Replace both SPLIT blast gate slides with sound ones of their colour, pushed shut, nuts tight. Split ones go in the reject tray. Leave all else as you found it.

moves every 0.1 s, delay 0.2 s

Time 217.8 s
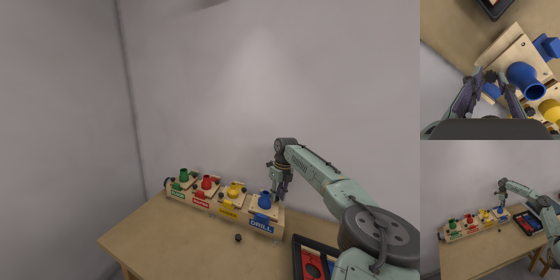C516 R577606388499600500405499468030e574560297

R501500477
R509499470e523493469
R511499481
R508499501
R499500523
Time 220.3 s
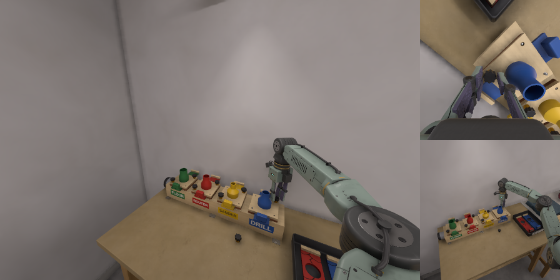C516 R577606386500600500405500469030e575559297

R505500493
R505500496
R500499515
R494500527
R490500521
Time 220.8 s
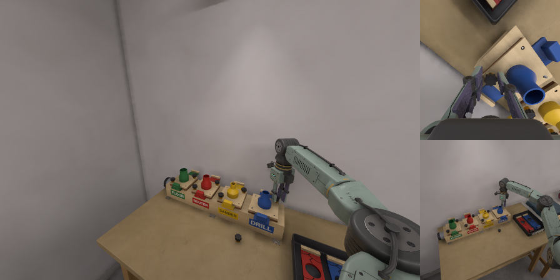C516 R578606385500600500405500469030e576559295

R493500498
R500499476e519491475
R507499472
R505499488
R502499504499492501503
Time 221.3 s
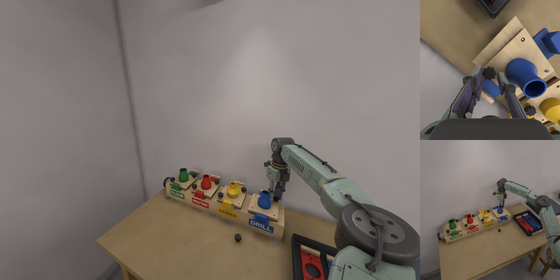C516 R576607386501600500405501469030e573559298

R500501508499471500500
R500502503500453500500
R500501500500444500500e501504500
R500500499500444500500
R500500500500443500500
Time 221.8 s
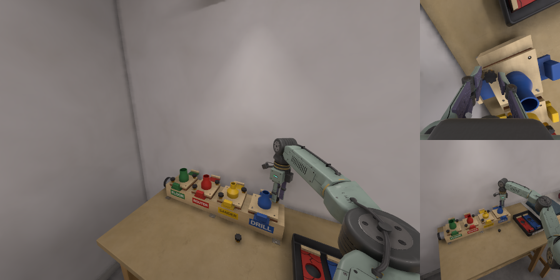C516 R577607386500600500428500430033e575561297

R500500500500444500500e500502502
R500500501500443500500
R500499500500450500484
R500500500500469500500
R501500500500494500500
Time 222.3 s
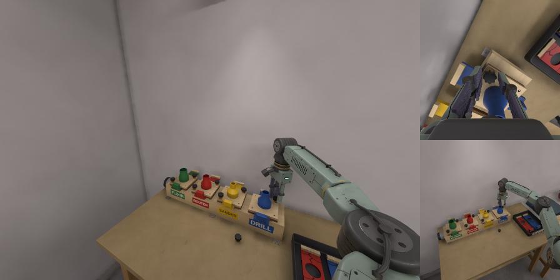C516 R577606386500600500520500402033e575562297

R500500500500521500500e500497498
R500500500500539500500
R500500500500546500500
R500500500500548500500e499495499
R500500500500549500500
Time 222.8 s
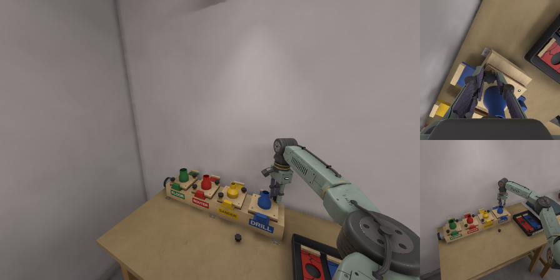C516 R577607386500600500502500400026e576563297

R500500500500550500500
R501500501500550500500e498495501
R501500500500550500500
R501500500500550500500
R501500500500543500500
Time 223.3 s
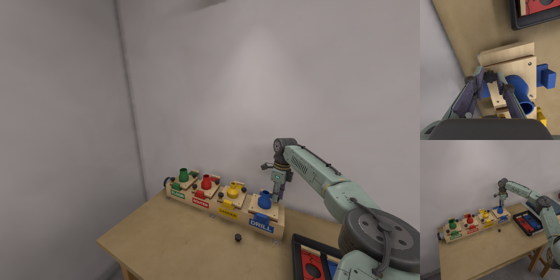C516 R577607386500600500422500438026e575560297

R501500500500525499500
R501500500
R501500500500503500500
hold
hold
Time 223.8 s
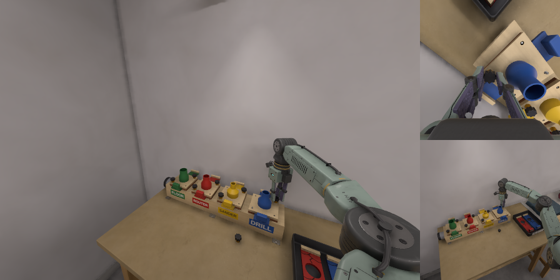C516 R577607386500600500404500471025e575560297

R501500500500501500512
hold
hold
hold
hold
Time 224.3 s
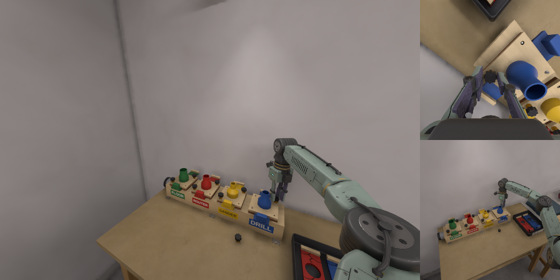C516 R578607386500600500404500472033e575560297

hold
R500496500e498494499
R500486500
R499472500
R498458500500499500500
R495452497500494500500
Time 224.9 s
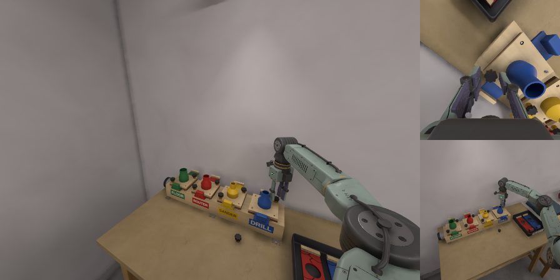C516 R578604386500600500404500473037e574558297

R486460492500482500500
R476475486500469500506e501485489
R469493481499458499500e510492483
R464505479499452500500e514499482
R462510478500449500500e516506484
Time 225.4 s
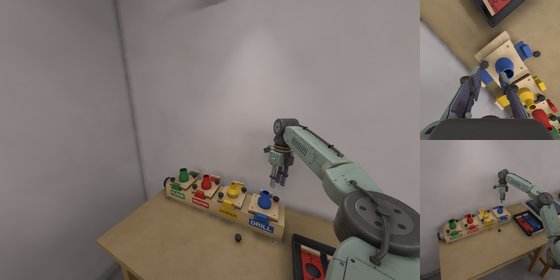C516 R570585382500600501417500445039e572549294

R461511477500448501500e514508486
R462511478499449501500e511509490
R461513478499449500500e509511494
R460517477499448500500e509515497
R462522478499449501500e509519499
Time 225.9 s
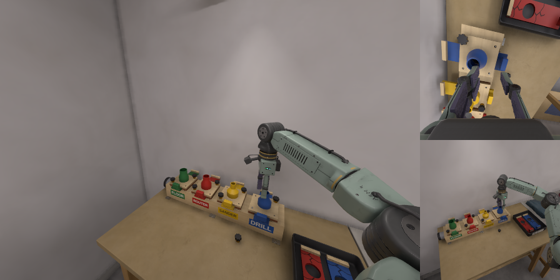C516 R553589372500600501482501402043e577552288

R465530480499453501500e509522500
R469539482499459501500
R474547485499467500500
R483548490500477500500
R490543495500487501500e505523501
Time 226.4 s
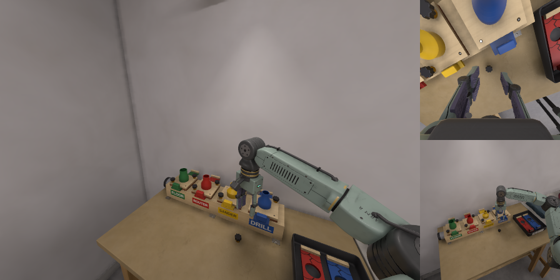C516 R533604361500600500567500426043e583565288

R496530498500494501500
R498515499
hold
hold
R500506500
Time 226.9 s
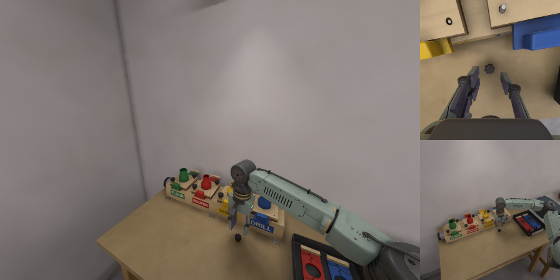C516 R529620358500600500579500439043e584572288

R500513500
R500522500
R500524500
R500522500
R500514500500500500500
